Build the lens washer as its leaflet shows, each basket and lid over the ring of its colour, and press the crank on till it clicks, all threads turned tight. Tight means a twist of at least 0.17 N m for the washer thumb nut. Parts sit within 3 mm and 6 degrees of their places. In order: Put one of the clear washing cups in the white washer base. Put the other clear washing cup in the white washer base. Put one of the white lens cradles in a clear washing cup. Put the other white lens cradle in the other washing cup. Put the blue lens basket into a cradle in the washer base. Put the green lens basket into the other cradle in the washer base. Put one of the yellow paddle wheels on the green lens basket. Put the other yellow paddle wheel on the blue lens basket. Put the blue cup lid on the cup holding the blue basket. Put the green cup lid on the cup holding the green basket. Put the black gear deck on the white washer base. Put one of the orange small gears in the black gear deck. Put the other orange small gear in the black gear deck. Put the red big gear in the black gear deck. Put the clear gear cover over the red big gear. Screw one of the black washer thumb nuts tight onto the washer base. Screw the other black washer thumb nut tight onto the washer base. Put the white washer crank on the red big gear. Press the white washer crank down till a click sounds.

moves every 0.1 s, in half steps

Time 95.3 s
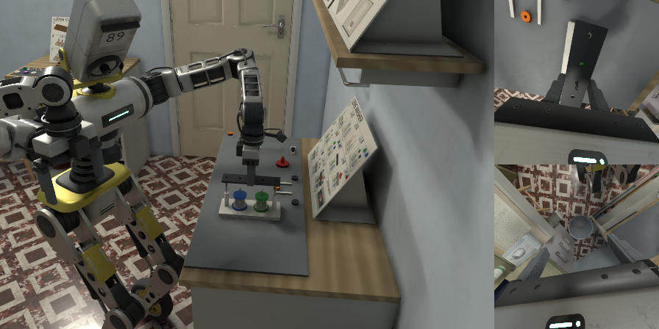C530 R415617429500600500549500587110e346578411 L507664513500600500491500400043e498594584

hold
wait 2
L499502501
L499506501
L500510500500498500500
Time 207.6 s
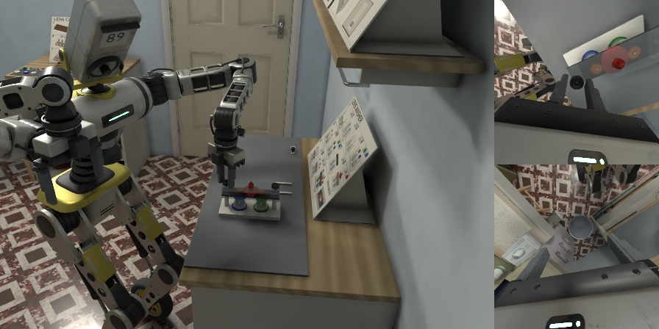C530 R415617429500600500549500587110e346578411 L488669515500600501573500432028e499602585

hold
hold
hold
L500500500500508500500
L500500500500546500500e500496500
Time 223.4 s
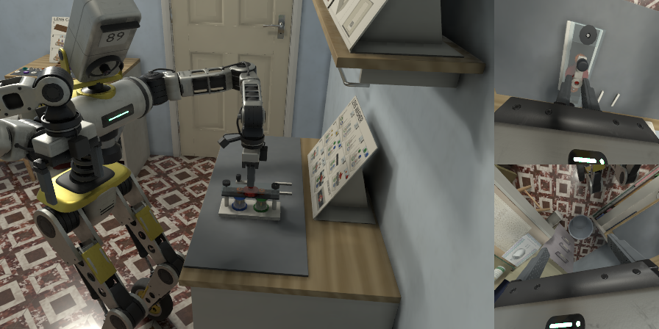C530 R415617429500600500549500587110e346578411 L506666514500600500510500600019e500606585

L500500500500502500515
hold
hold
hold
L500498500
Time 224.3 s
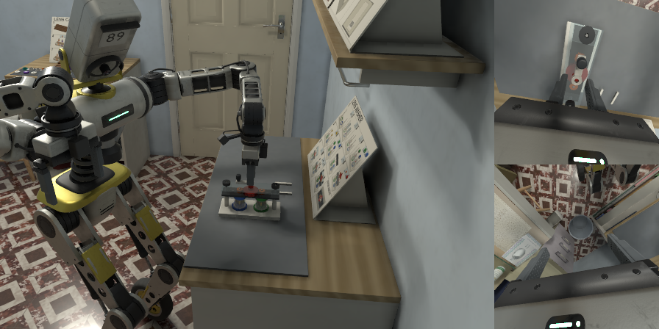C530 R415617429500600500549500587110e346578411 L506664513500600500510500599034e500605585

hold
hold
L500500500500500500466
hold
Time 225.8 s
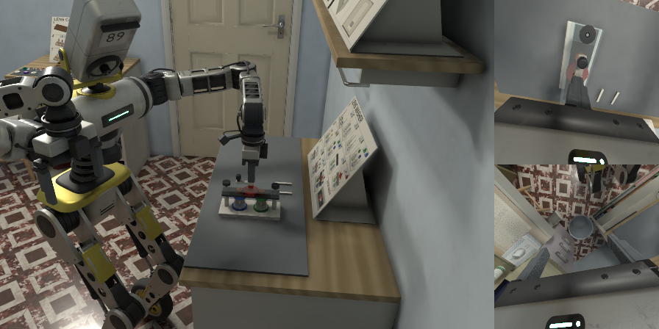C530 R415617429500600500549500587110e346578411 L507664513500600500510500599000e500605585

L499516501
L499522501
L499528501
L499530501
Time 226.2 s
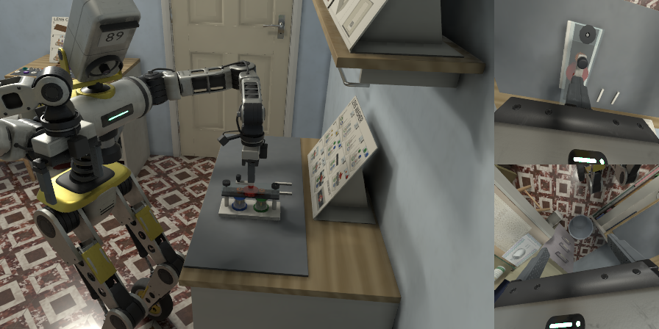C530 R414617429500600500549500587110e346578411 L507664513501600500510500599000e500605585

hold
L499530501
L499532501
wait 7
L499534501
hold
hold
L499532501
hold
hold
L499522501
L497512500
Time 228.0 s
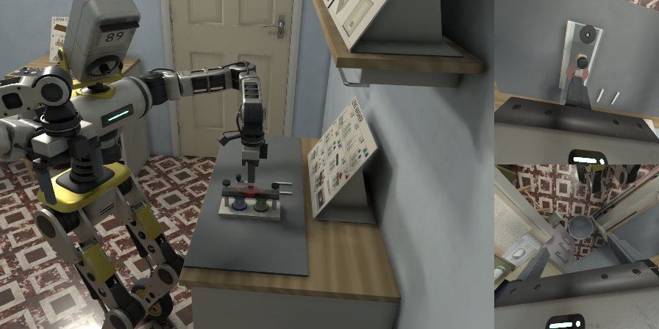C530 R414617429500600500549500587110e346578411 L507664513500600500510500599000e500605585

L497502500501500501500
L497494500
L499492501
hold
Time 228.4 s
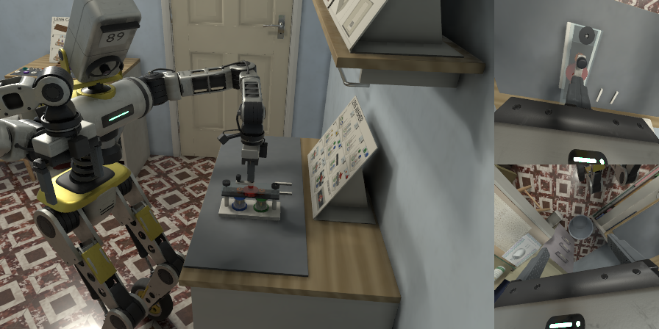C530 R415617429500600500549500587110e346578411 L506663514500600501510499599000e500605585

hold
hold
L500500500500500500534
hold
L501506499
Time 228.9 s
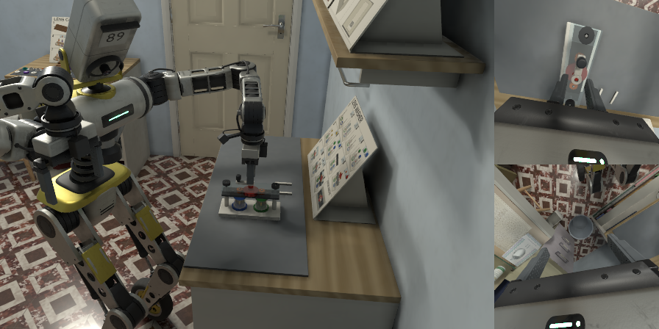C530 R415617429500600500549500587110e346578411 L506663514500600500510500599034e500605585

L501512499
L501514499
L500514500
L500510500
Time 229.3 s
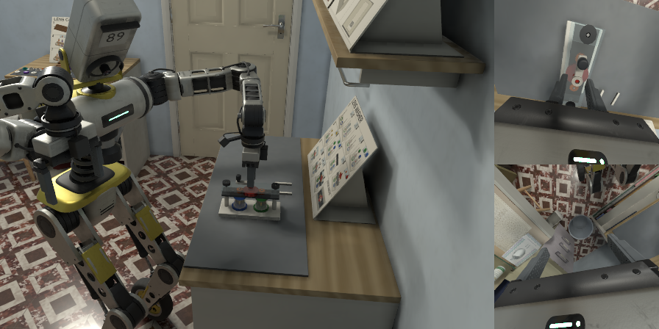C530 R415617429500600500549500587110e346578411 L507666513500600500510500599034e500606585

hold
hold
L499500499500500500466
hold
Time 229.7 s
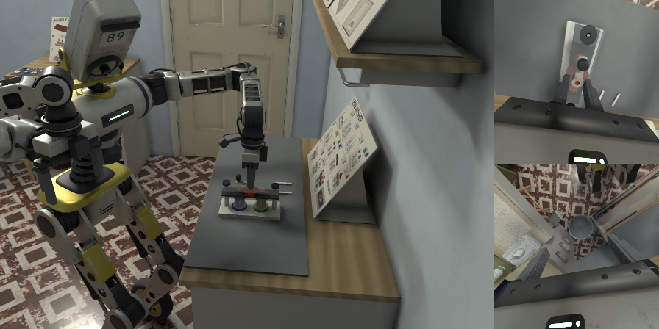C530 R415617429500600500549500587110e346578411 L507666513500600501510499599019e500606585

hold
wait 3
L500494500
L500486500497500500500
L500486500
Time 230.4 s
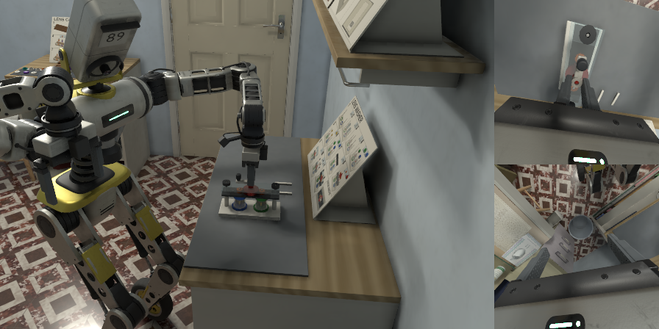C530 R415617429500600500549500587110e346578411 L507665513500600500510500599019e500606585

hold
L500492497
hold
hold
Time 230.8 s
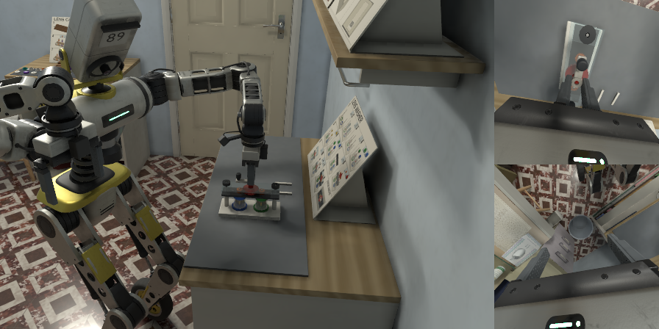C530 R415617429500600500549500587110e346578411 L507665513500600500510500599019e500606585

L500498500
L500502500
L500506497
L500508497
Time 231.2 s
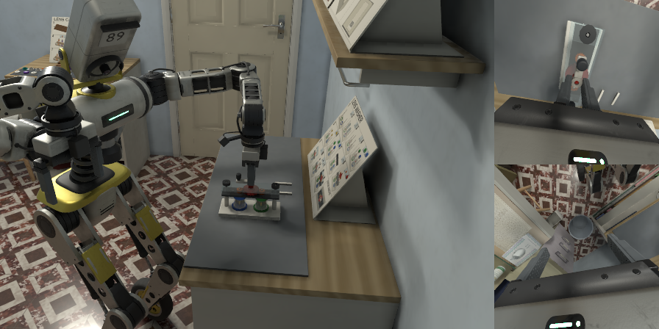C530 R415617429500600500549500587110e346578411 L507665513500600500510500599019e500606585

hold
L499504499500500500521
hold
hold
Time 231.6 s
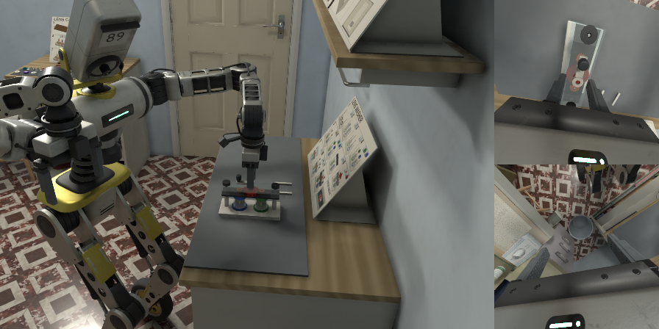C530 R415617429500600500549500587110e346578411 L507666513500600500510500599040e500606585

hold
L501500501
L500484500
L500464500
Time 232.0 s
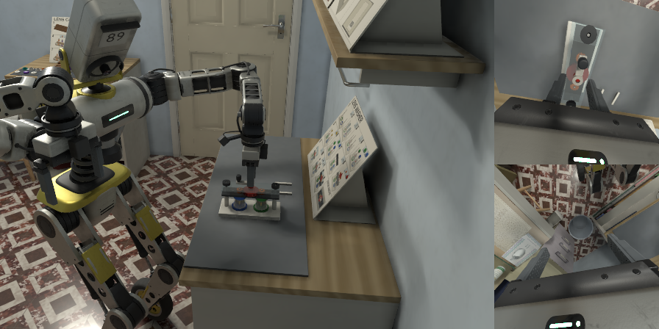C530 R415617429500600500549500587110e346578411 L507663513500600500510500599040e500605585

L499436501
L500416500
L500410500e494458497
L500418500e494462494
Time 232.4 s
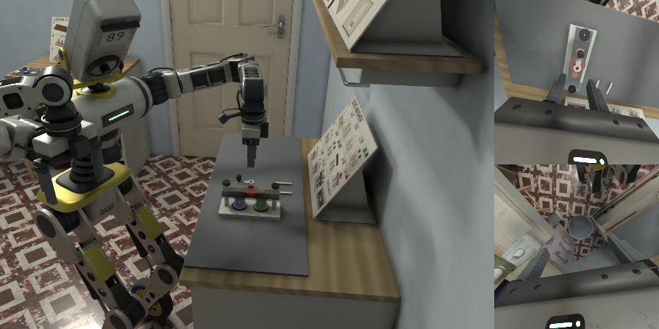C530 R415617429500600500549500587110e346578411 L507645513500600500510500599040e499598585

L501442501e496474496
L500466500
L500484500
hold
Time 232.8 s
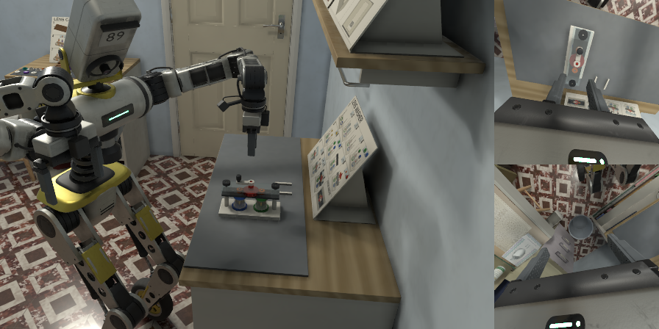C530 R415617429500600500549500587110e346578411 L507638513500600500510500599040e498594584

hold
hold
hold
hold
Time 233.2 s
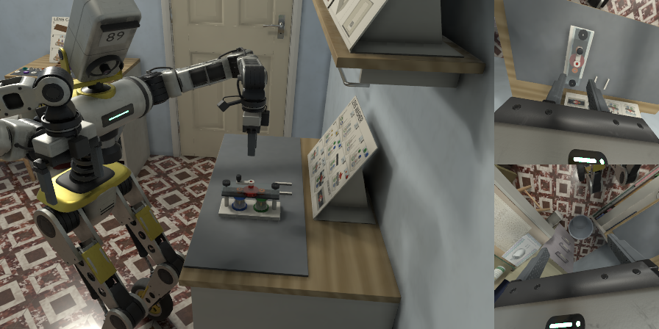C530 R415617429500600500549500587110e346578411 L507638513500600500510500599040e498594584

hold
hold
hold
hold
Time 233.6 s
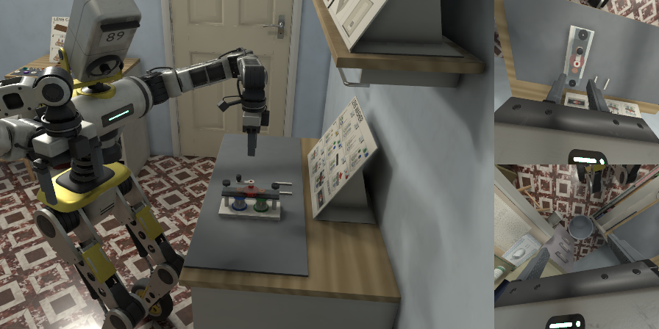C530 R415617429500600500549500587110e346578411 L507639513500600500510500599040e498594584

done
